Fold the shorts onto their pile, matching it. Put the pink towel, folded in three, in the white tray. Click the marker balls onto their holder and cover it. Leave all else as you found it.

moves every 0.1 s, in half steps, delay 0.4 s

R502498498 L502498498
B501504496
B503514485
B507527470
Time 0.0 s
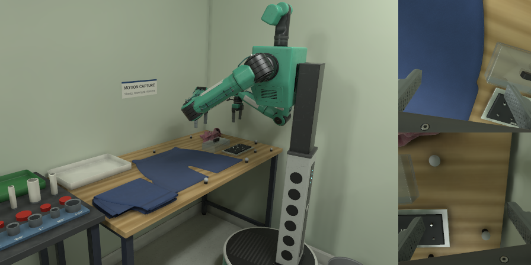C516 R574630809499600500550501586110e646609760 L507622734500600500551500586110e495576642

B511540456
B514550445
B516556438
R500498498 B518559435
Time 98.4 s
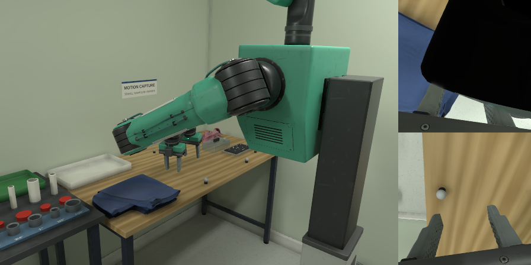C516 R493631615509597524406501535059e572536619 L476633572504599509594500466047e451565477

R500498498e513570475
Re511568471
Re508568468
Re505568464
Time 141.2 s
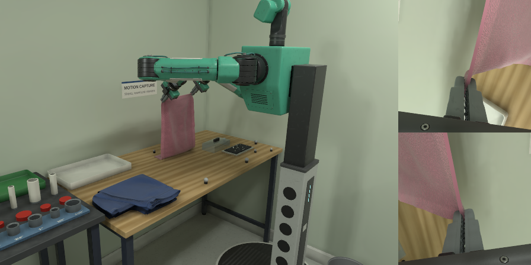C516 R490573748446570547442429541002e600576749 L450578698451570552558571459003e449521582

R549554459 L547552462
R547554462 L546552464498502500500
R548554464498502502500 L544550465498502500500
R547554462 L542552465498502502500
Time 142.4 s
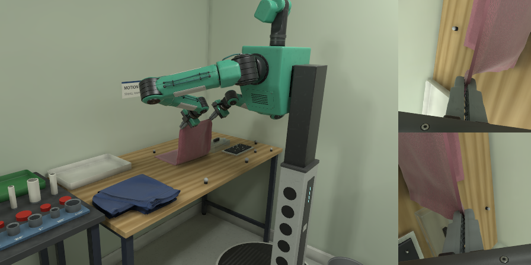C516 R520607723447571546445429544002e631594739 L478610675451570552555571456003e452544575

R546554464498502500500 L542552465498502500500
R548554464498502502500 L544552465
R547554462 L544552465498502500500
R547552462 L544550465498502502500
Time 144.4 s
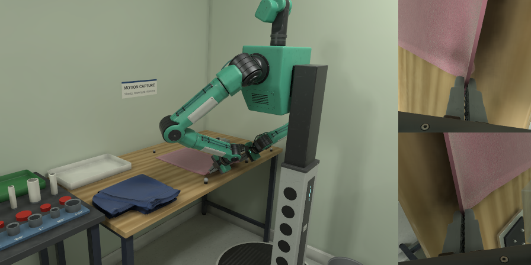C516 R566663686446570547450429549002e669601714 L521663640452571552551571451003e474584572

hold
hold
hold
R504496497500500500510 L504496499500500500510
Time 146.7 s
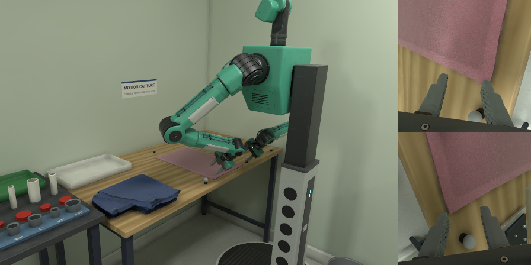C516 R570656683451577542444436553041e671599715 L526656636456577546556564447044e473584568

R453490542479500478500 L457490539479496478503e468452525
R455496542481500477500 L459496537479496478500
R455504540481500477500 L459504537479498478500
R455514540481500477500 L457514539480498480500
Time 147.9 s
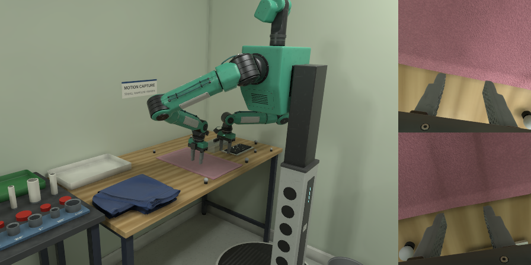C516 R542657707496600504425495565049e635600731 L501657659496600504575505434050e459562584

hold
R502502498 L500500498
R502508498 L502508498
R501518496 L501518496
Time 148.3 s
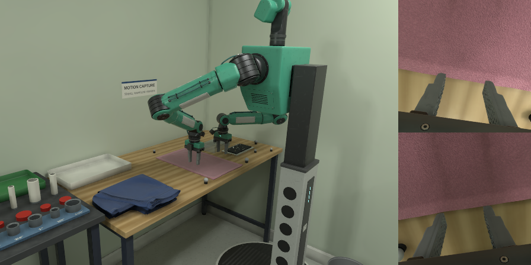C516 R540659709500600500424500565049e631600731 L498659661500600500576500435050e460563586

R503526495 L503528495
R503532493 L503534495
R503532493 L503534493
R503532493 L503530493
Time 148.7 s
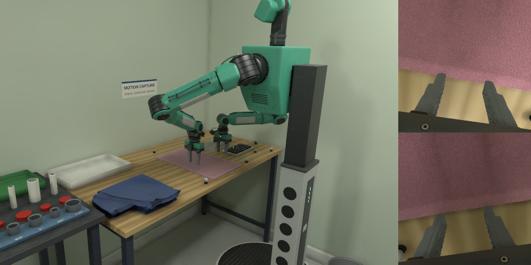C516 R540660709500600500424500565049e631600730 L498660661500600500576500435050e460563586

R503526495 L503526495
R501520496 L504520497
R502512498 L502512498
L502506500
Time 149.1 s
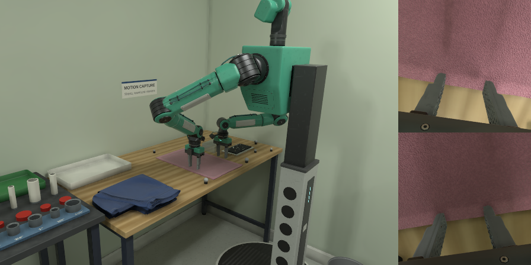C516 R540667708500600500424500565049e631602729 L498667660500600500576500435050e462567586

R502506498 L502506500
R502504498
hold
L502504498
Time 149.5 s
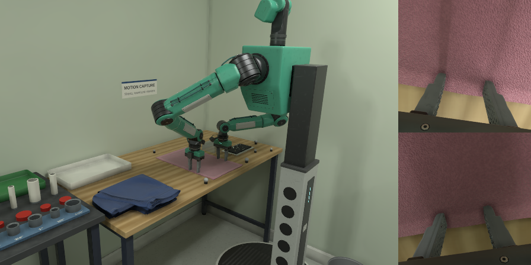C516 R540670708500600501424499565049e631602727 L499671660500600500576500435050e463569587

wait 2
R502504498500500500494 L502504498500500500494
R502502498
hold
R504504497
R504504497498500500494 L502502498500500500493
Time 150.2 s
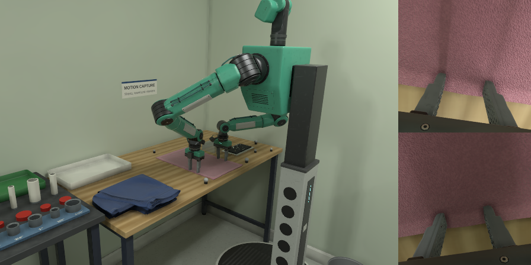C516 R540670708500600501424499565049e631603727 L499671660500600500576500435050e463569587

hold
R502502498500500498497 L502504498
hold
R502504500500500500496 L502504498500500500494
hold
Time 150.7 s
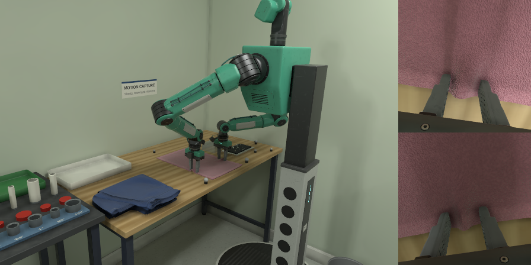C516 R540670708500600500424499566038e631603727 L499671660500600500576500435037e463569587

hold
hold
hold
hold
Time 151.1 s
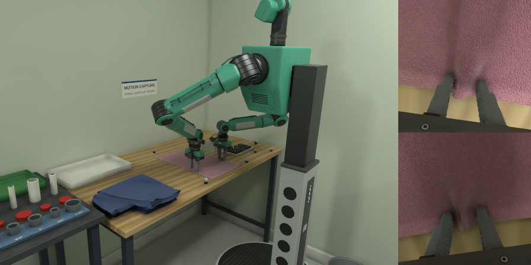C516 R540670708500600500424500566031e631603727 L499671660500600500576500435032e463569587

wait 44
R504504499500500500493 L502504498498500500493
hold
hold
hold
R502504500500500498494 L502504498500500500493
hold
hold
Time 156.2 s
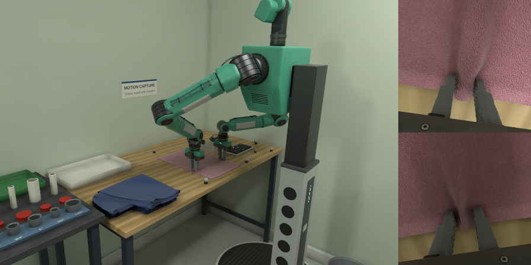C516 R540670708499600500424499565025e631602727 L499671660500600500576500435025e463569587

hold
R504504499500500500493 L502504498500500500494
hold
hold
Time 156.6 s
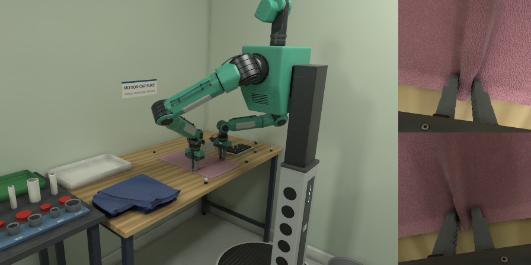C516 R540670708500600500424500565019e631603727 L499671660500600500576500435018e463569587

hold
R504504497500500500495 L502504498500500500494
hold
R502504500
hold
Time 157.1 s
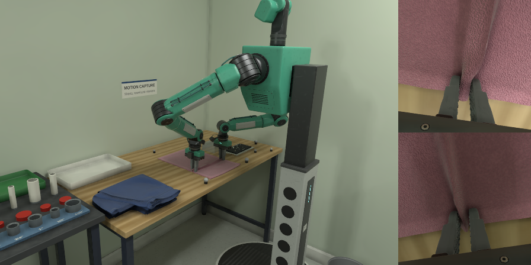C516 R540670708500600500424500565013e631602727 L499671660500600500576500435014e463569587

L502504498500500500494
R502502500
L502504498500500500495
R502504500 L502504498500500500495
L502504498500500500495
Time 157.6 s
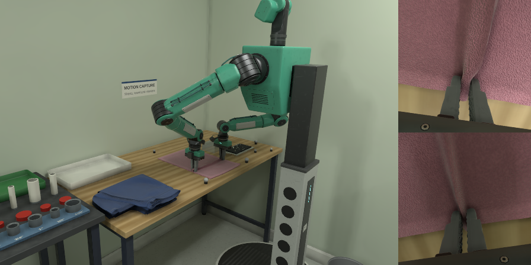C516 R540670707500600500424500565007e631602727 L499671660500600500576500435012e463569587

hold
hold
hold
hold
hold
hold
hold
R502502500
hold
R502504500
hold
hold
hold
hold
hold
hold
hold
hold
R502502500
hold
R502504500
hold
hold
hold
hold
hold
hold
hold
hold
R502502500
hold
R502504500
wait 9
R502502500
hold
R502504500
hold
hold
hold
hold
hold
hold
hold
R500488500502500502500 L500488498
R500472500 L500470498501500504500
R496454503505500503495 L498450502503500505500
R495440505507500507500 L497436505506500507500
R489430508508498511500 L491428506508500509500
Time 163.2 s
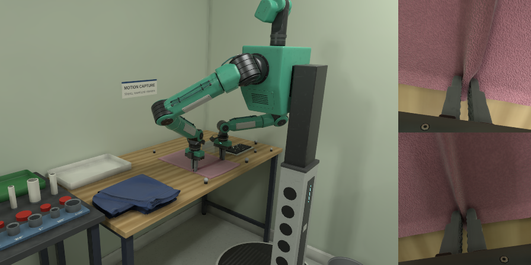C516 R540670707500600500424500565007e631602727 L499671660500600500576500435009e463569587

R484426511509498513500 L486424509511500512500
R477424515511500514500 L478424515513500512500
R469424519511500514500 L471424518513500514500e482460491
R466426521511498514500 L466426521513500514500e482458493
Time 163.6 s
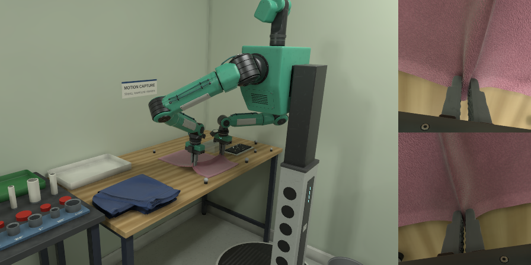C516 R539660708496600504424494565004e632601730 L498660660496600503576505435009e461565585

R462426524511498516500 L464426522513500514500
R462428522513498516500 L464428522513500514500
R462430522513500514500 L463430520513498514500
R458432523511500514500 L461432520511498512500
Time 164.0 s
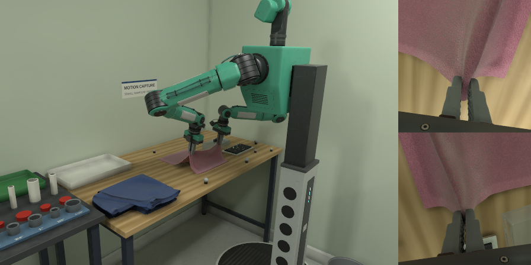C516 R533644712486598511425482564004e631598734 L492644664486598513574519436009e457557581

R456434523509498513500 L457434521510500510500
R450436524511498512500 L455436521508500511500
R448438523511500512500 L451436520509498513500e491466496
R446440523511500512500 L449438519509498513500e491464494
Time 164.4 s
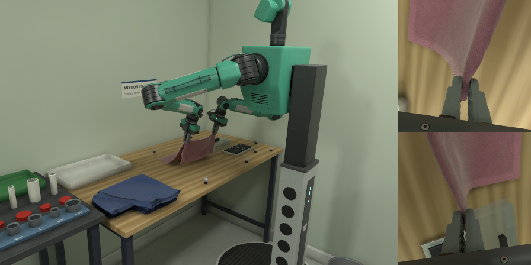C516 R525629717476595519427469561004e626595737 L484629669477595522573532439009e454550579

R445440521511498512500 L449440519511500512500e492464489
R445438519511498512500 L449438519510500510500e493468487
R447438519509500513500 L448436517510498510500
R450436516509500513500 L450436516509498513500
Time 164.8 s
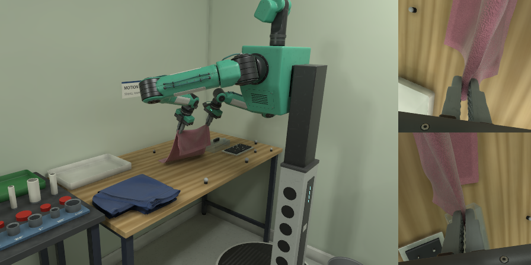C516 R515617722468592525430460559004e617592740 L475617673470592527570540441009e452543577

R456434513511500512500 L454434513509500513500
R461432508511502512500 L458432513511502512500
R464432505511504512500 L459430510510504510500
R468436502508504511500 L465434507508504511500
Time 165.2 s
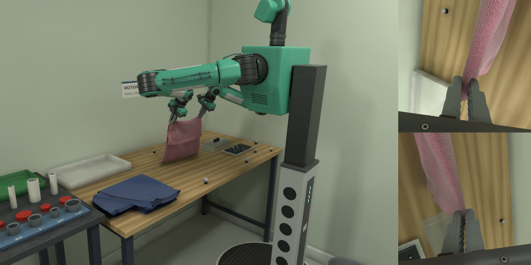C516 R502602727460586531434449555004e607588742 L462602677462586534567551445009e450536574

R474442501508502511500 L471442506508502509500e498470488
R482454502506502509500 L478456504506502507500e498476492
R490470500505502505500 L486468503503502505500
R496484501 L494484501
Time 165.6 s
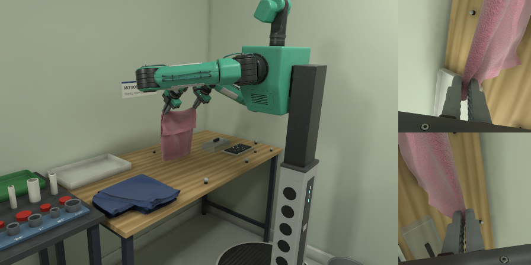C516 R493588728454580538439440552004e598583743 L452588680456580540561560448009e450530570

L500494500
hold
R504498499
hold
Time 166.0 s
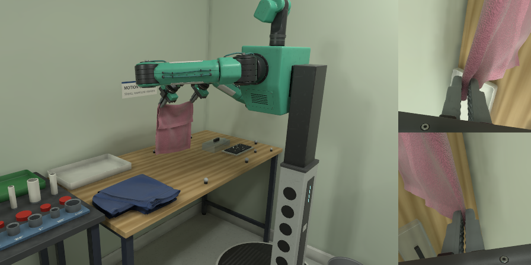C516 R489580728451577542442436550004e592580743 L448580681453577543557564449009e450525568

hold
R504498501
hold
hold
